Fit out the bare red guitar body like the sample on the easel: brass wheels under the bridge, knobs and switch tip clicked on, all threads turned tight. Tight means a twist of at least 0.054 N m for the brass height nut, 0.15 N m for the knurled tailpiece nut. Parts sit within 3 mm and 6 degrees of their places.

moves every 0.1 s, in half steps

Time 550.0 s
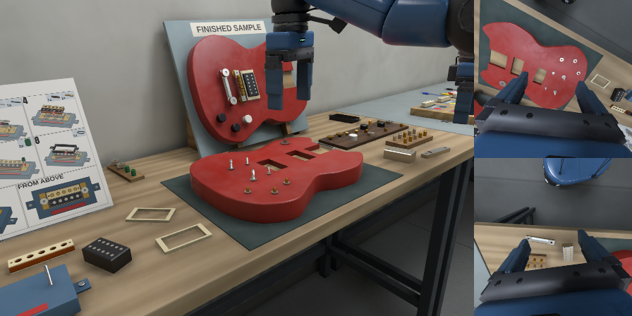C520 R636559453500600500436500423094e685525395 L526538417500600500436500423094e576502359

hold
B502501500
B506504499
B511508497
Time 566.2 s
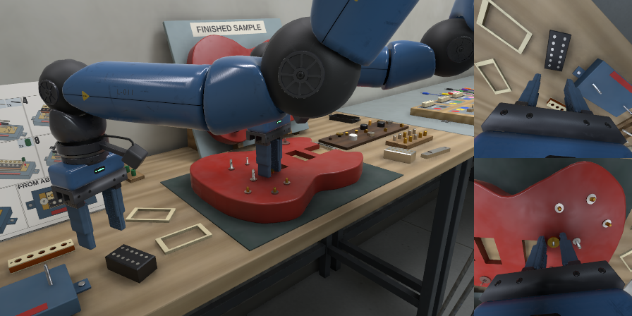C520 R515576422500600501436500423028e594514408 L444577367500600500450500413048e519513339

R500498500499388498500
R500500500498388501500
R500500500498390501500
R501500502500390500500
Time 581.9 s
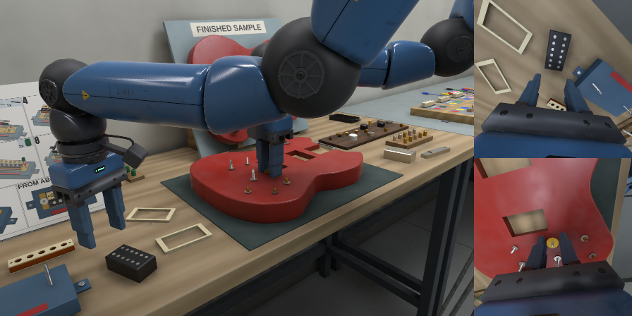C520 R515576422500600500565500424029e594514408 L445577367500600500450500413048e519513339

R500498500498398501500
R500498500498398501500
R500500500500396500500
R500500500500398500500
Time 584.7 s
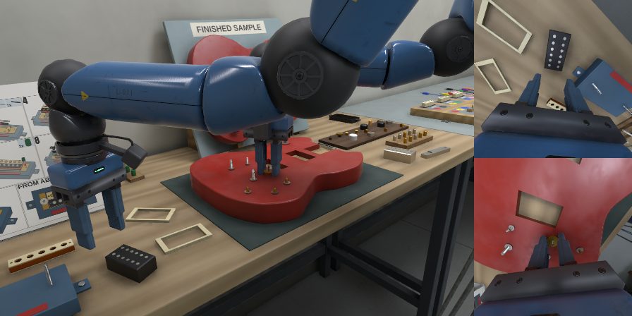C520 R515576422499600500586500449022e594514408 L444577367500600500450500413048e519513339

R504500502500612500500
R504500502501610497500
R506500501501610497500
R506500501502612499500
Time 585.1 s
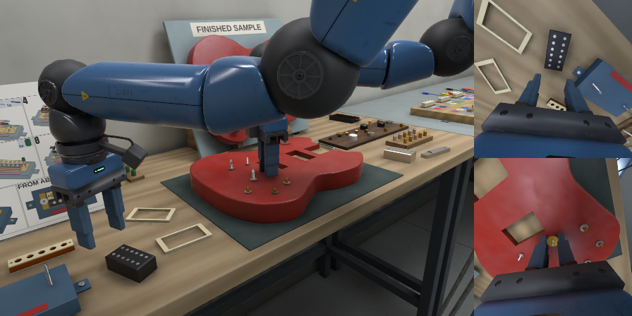C520 R515576422499600500520500402022e594514408 L444577367500600500450500413048e519513339

R506500501500612500500
R506500501499612498500
R506500501499610498500
R506500501499610498500
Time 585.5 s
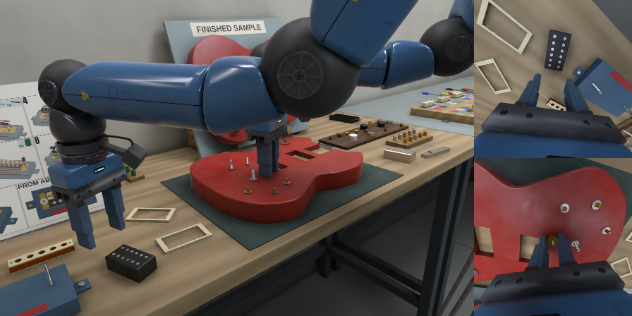C520 R515576423499600500441500419022e594514408 L444577367500600500450500413048e519513339

R504500499499612498500
R506500498500612500500
R504500499500610500500
R504500499499610498500
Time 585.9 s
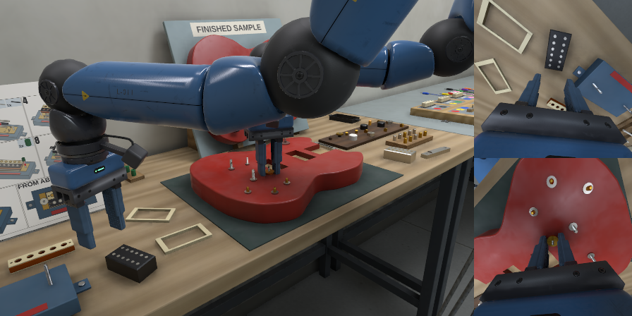C520 R515576423499600500402500480022e594514408 L444577367500600500450500413048e519513339

R504500499499612498500
R504500499499612498500
R503500498499612498500
R503500498501612497500
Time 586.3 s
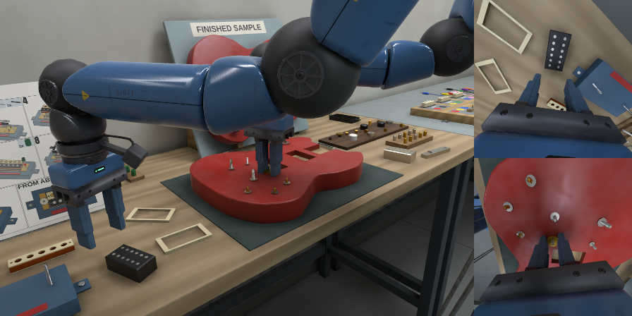C520 R515576423500600500427500568022e594514409 L444577367500600500450500413048e519513339

R503500498501602497500
R502500499500564500500
hold
hold
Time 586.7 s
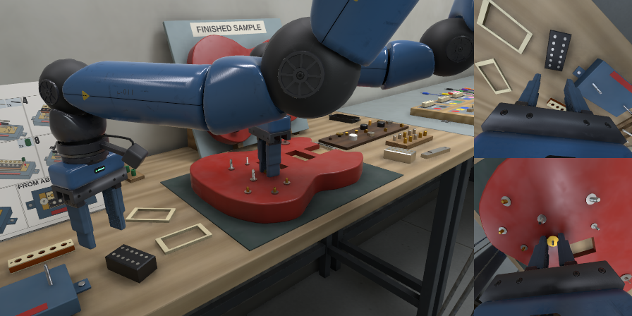C520 R515576423500600500458500591022e594514408 L444577367500600500450500413048e519513339

hold
R502500499500546500500
R502500499500586500500
R502500499500562500500
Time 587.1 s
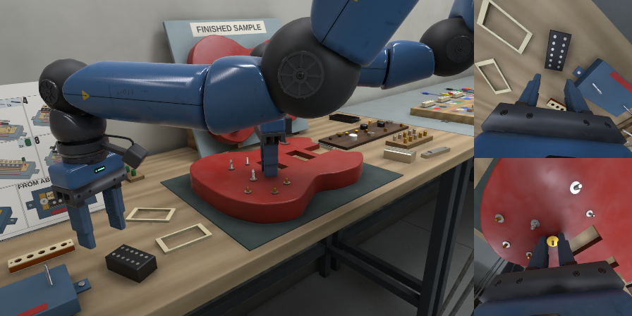C520 R515576422500600500494500600022e594514408 L444577367500600500450500413048e519513339

R503500501500522500500
hold
hold
R503500501500500500510
R503500501500500500507
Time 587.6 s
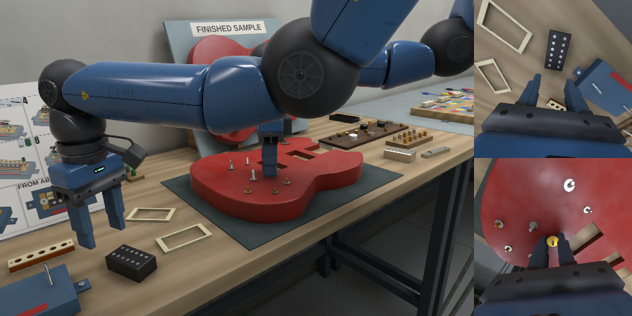C520 R515576422500600500499500600022e594514408 L444577367500600500450500413048e519513339

hold
hold
R500498500500490500500
R497498499500452500500
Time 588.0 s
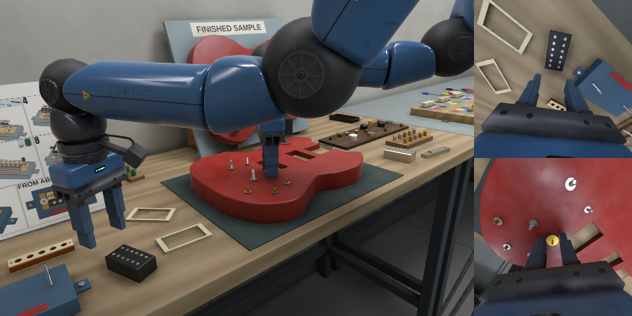C520 R516576423500600500491500600029e594514408 L445577367500600500450500413048e519513339

R497500499500412500500
R500500500500394500500
R500500500500390500500
R500498500500390500500
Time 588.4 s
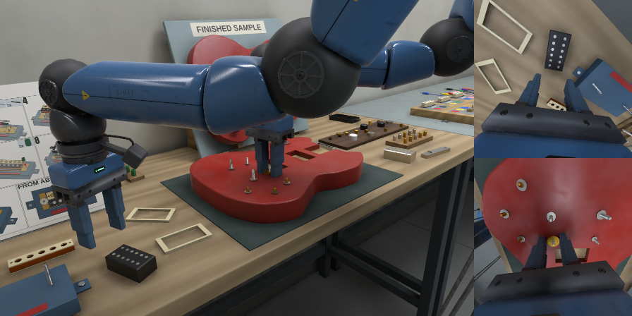C520 R515577423500600500423500563029e594514408 L444577367500600500450500413048e519513339

R500498500500390500500
R502500499500390500500
R502500499500390500500
R500500500500390500500
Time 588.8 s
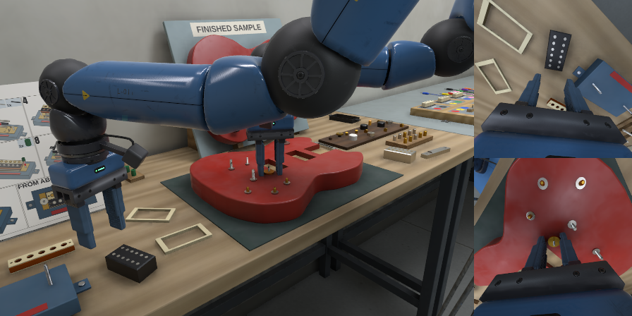C520 R515576422500600500400500495029e594514408 L445577367500600500450500413048e519513339

R500500500500390500500
R500498500500390500500
R500498500500390500500
R500500500499390498500
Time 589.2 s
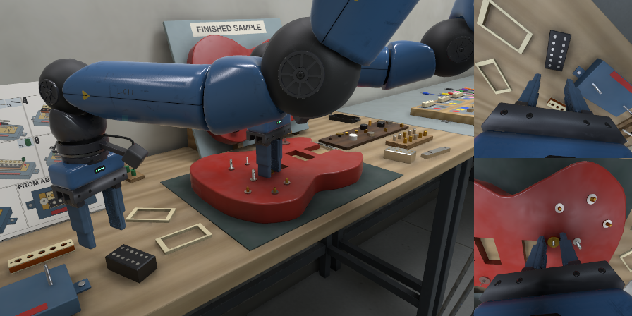C520 R515576422500600500445500416029e594514408 L445577367500600500450500413048e519513339

R500500500499390498500
R500498500500390500500
R500500500500390500500
R502500499500390500500
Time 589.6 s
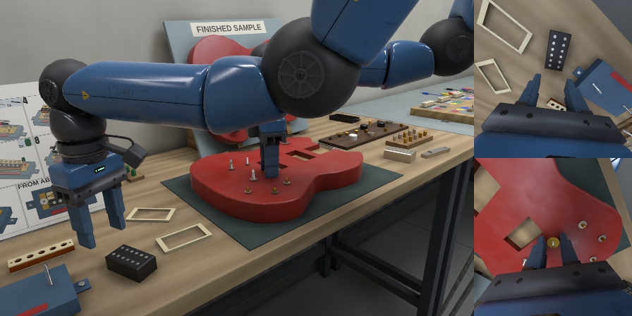C520 R515577423500600500515500401029e594514408 L444577367500600500450500413048e519513339

R502498499500390500500
R502500499500390500500
R500500500498390501500
R500500500498388501500
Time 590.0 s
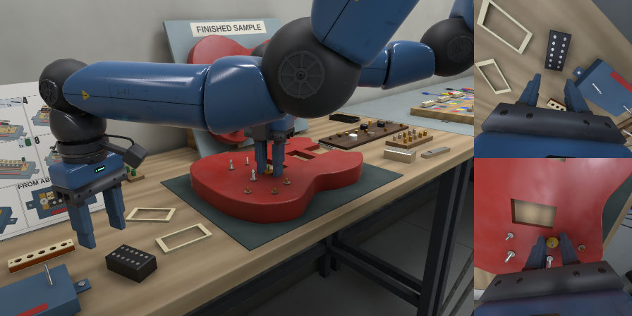C520 R515576422500600499589500454029e594514408 L445577367500600500450500413048e519513339

R500500500500390500500
R500500500500390500500
R500498500500390500500
R501498502500390500500
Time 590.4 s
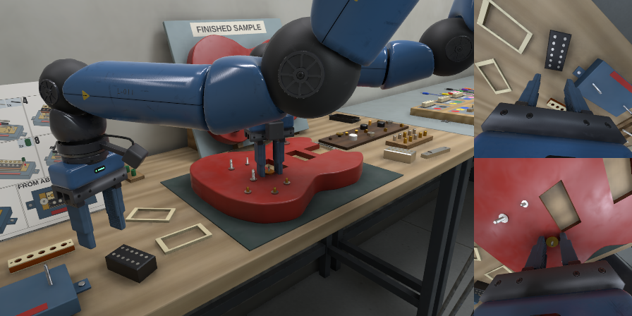C520 R515576422500600500594500535029e594514409 L444577367500600500450500413048e519513339

R500498500500390500500
R500500500500390500500
R502500499498396501500
R502500499498436501500
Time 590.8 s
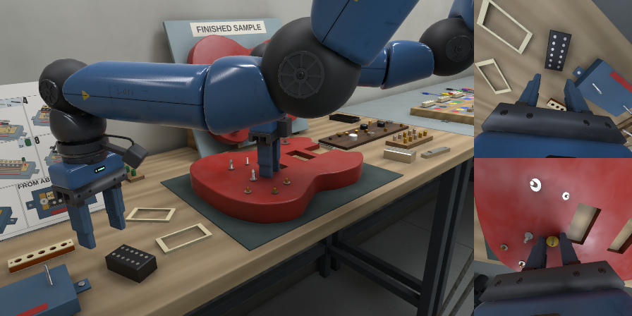C520 R515576422500600499543500591029e594514409 L444577367500600500450500413048e519513339

R500500500500478500500
hold
R500498500500500500486
hold
hold
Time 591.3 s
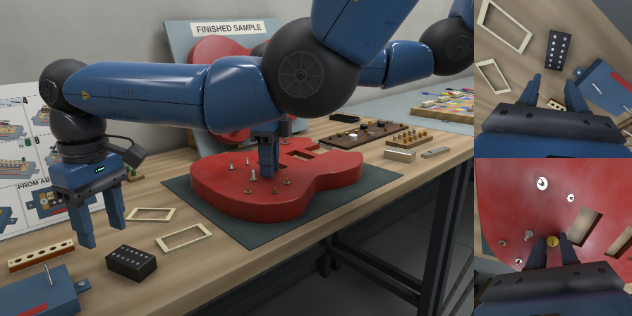C520 R515576423501600500539500592029e594514409 L444577367500600500450500413048e519513339

hold
hold
hold
R501500502501508502500
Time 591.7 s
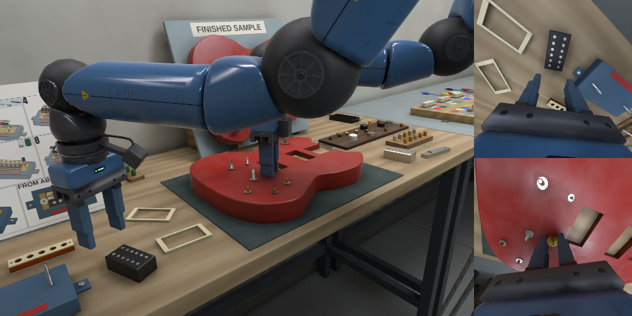C520 R515576422500600499539500592021e594514409 L444577367500600500450500413048e519513339

R501500502501544502493
R501500502500582500504
R501500502502600499500
R501500502502604499500
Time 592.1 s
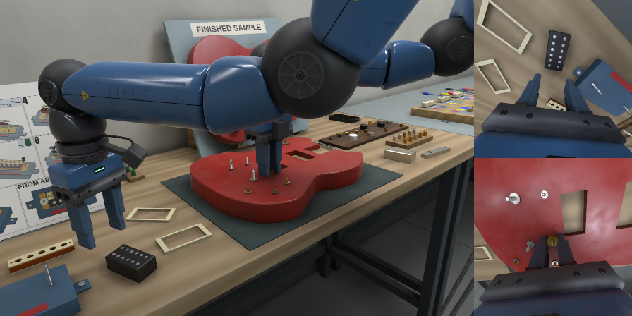C520 R515576422500600500585500553021e594514408 L444577367500600500450500413048e519513339

R501500502500606500500
R502500503500606500500
R504500502500604500500
R504500502502604499500
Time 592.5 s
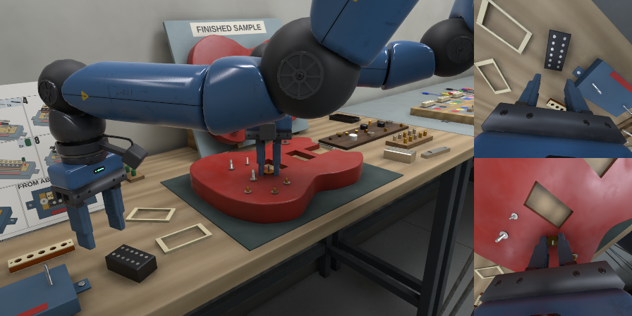C520 R515576422499600500599501487021e594514408 L444577367500600500450500413048e519513339

R504500502501604497500
R504500502499606498500
R504500502500606500500
R506500501502604499500
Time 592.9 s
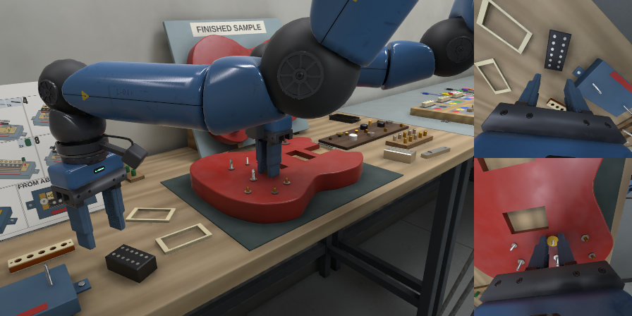C520 R515576422499600500561501421021e594514408 L444577367500600500450500413048e519513339

R506500501501604497500
R506500501499604498500
R506500501499604498500
R506500501499604498500
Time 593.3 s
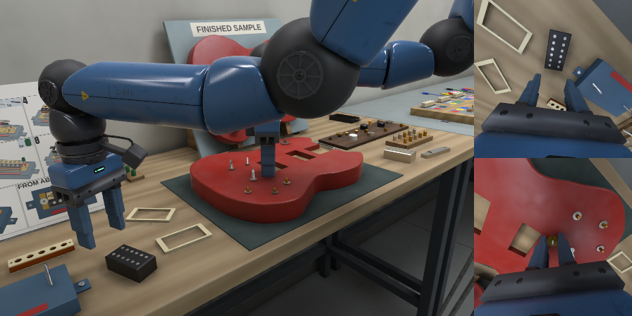C520 R515576423499600500478500402021e594514408 L444577367500600500450500413048e519513339

R507500500499606498500
R507500500499606498500
R504500499501604497500
R501500502502598499500
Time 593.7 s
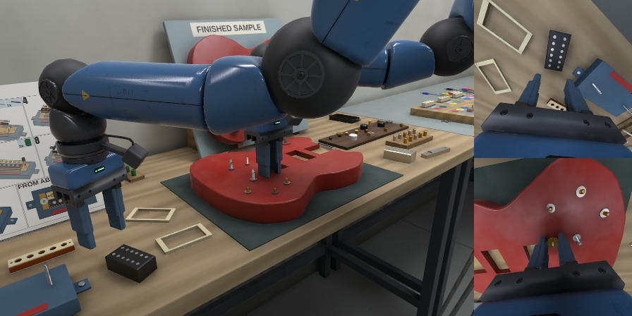C520 R515576422500600500416500446022e594514408 L445577367500600500450500413048e519513339

R502500503500564500500
hold
hold
hold
hold
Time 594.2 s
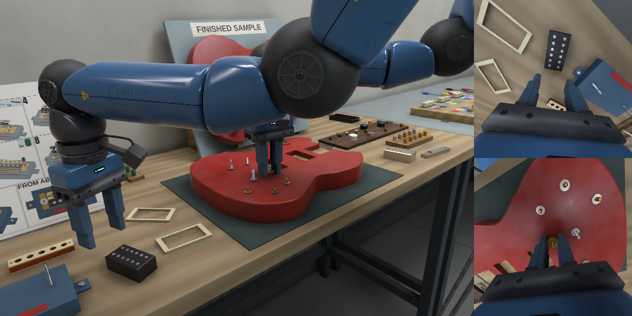C520 R515576422500600499408500461021e594514408 L444577367500600500450500413048e519513339

R502500503502526499500
R502500503502546499500
R504500502502534499500
hold
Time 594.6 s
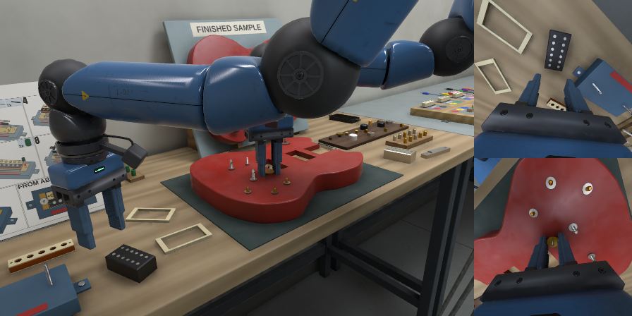C520 R515576422500600500402500482022e594514408 L444577367500600500450500413048e519513339

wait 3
R504500502500502500510
R504500502500502500508
hold
hold
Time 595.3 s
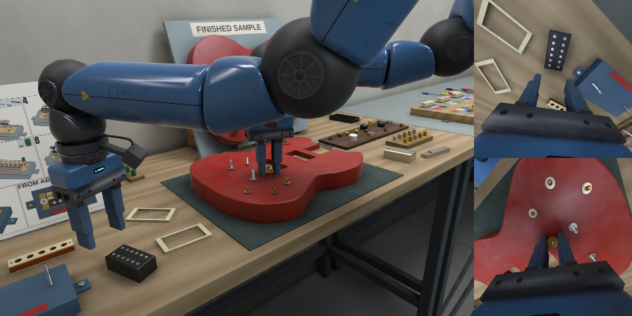C520 R515577423500600500402500482027e594514408 L444577367500600500450500413048e519513339

hold
hold
hold
hold
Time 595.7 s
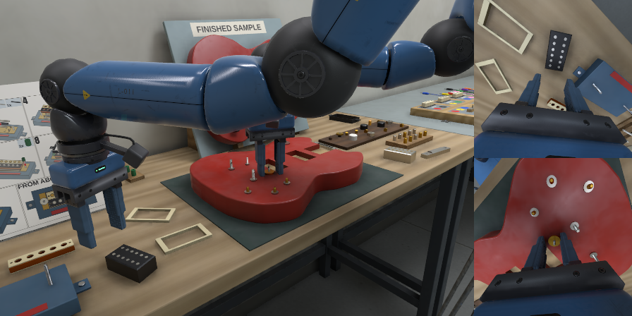C520 R516577423500600500401500483030e594514408 L445577367500600500450500413048e519513339

hold
hold
R499500498
hold
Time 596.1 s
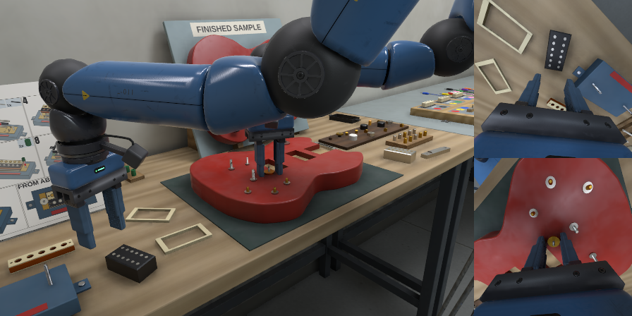C520 R515577423500600500401500483030e594514408 L445577367500600500450500413048e519513339

hold
R500498500
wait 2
R500486500
R500470500500498500500
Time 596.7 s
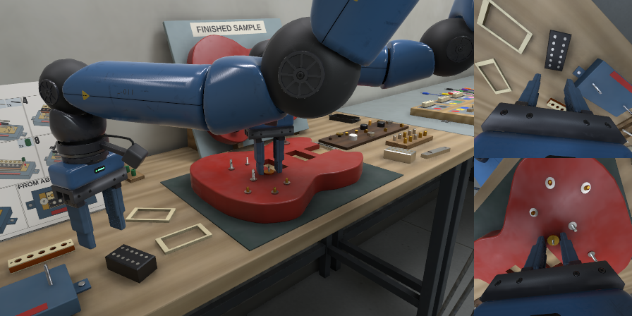C520 R515575423500600500401500483030e594514408 L444577367500600500450500413048e519513339

R505462504500492500500
R509460511500486500503
R522472531500478500500
R536486551500474500500
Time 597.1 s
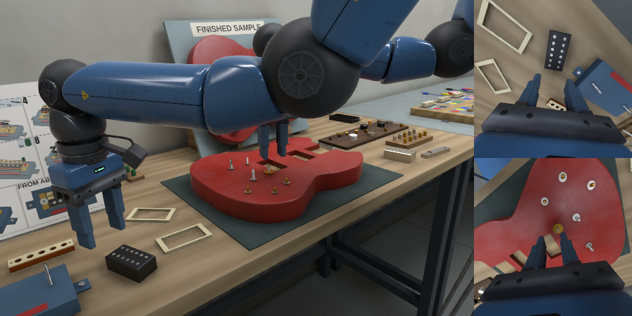C520 R519567427500600500405500470030e596515409 L444577367500600500450500413048e519513339

R550496570499474498500
R559500583499472498500
R562500588500472500500
R561500589502474499500
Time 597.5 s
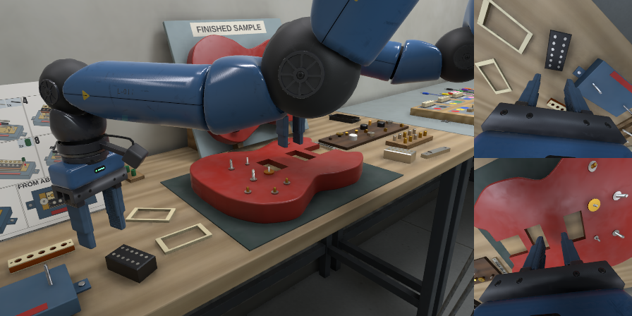C520 R529567443499600499412499453033e604518414 L445577367500600500450500413048e519513339

R562500588502474499500
R562500588500472500500
R562500588500472500500
R562500588502472499500
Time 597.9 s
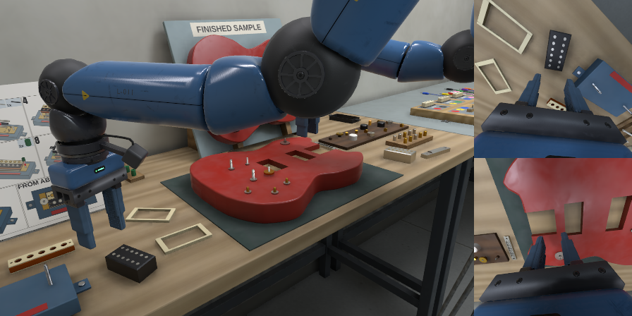C520 R545567465500600499425499434033e610519419 L444577367500600500450500413048e519513339

R562500588502472499500
R562500588502472499500
R561498589502474499500
R561498589500474500500
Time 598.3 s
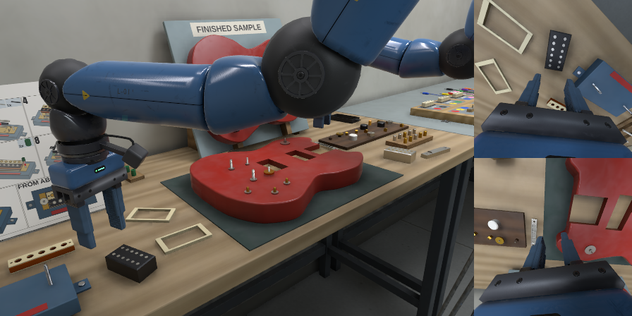C520 R559567485500600500440500420033e613518426 L445577367500600500450500413048e519513339

R562500588500472500500
R561500587502472499500
R561500587502472499500
R557502584501472502500
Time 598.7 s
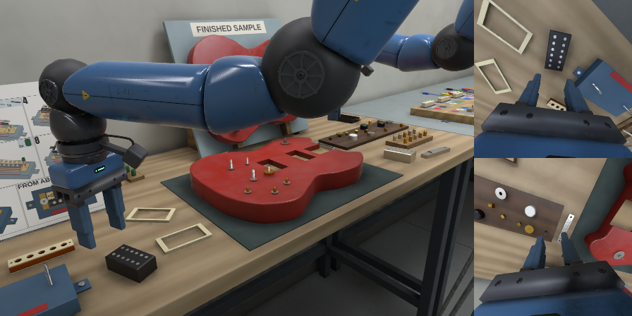C520 R573568504500600500459500409033e615516435 L445577367500600500450500413048e519513339

R550520573501472502500
R540538557502474499500
R524540532502476499500
R508532512502478499500
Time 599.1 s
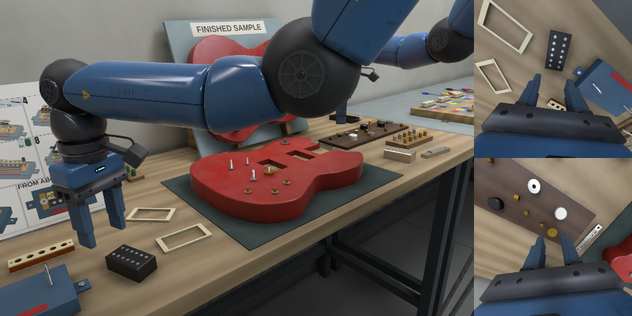C520 R580575515500600500477499403033e616512443 L445577367500600500450500413048e519513339

R503520501502484499500
R499510498500492500500
hold
R500500500
hold
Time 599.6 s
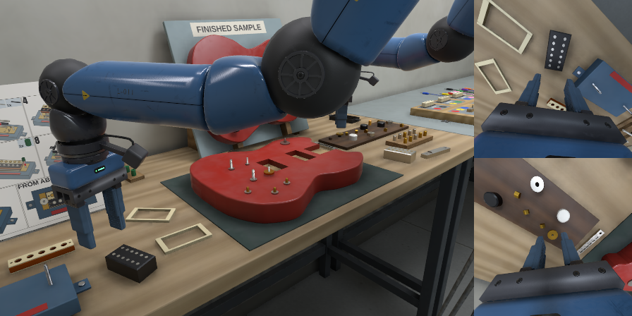C520 R580577515500600500483500402033e616512443 L445577367500600500450500413048e519513339

hold
hold
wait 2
R500514500
R500530500
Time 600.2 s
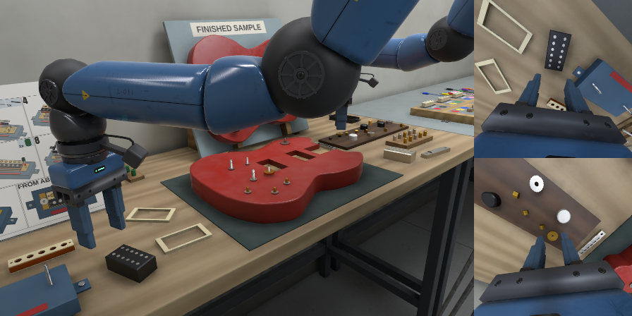C520 R580580514500600500483500402033e616512444 L445577367500600500450500413048e519513339

R500530500
R500524500
R500516500
R500508500
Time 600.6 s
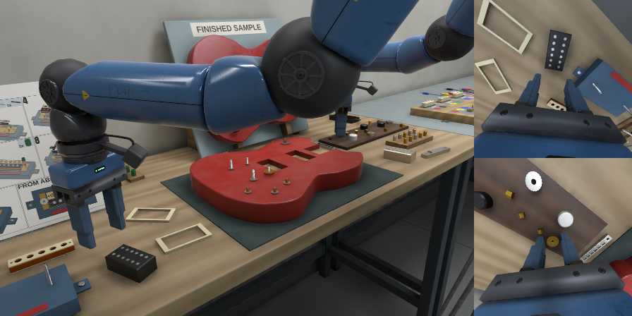C520 R580584515500600500483500402033e615511444 L444577367500600500450500413048e519513339

hold
hold
R502500499500500500482
hold
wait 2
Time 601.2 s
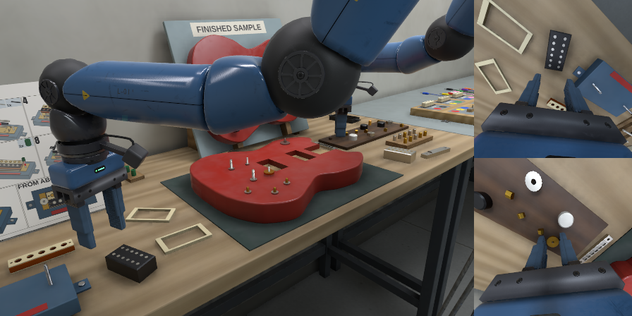C520 R580585515500600500483500402022e615511444 L445577367500600500450500413048e519513339

hold
hold
R500500500500500500492
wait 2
R500486500500496500500
R499468498500490500500
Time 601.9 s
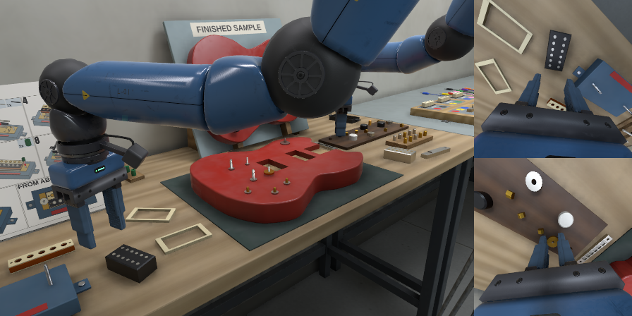C520 R580584515500600500483500401022e615511444 L445577367500600500450500413048e519513339

R495450496500474500500
R487436487500458500500
R468436466500452500500
R448448446500450500500
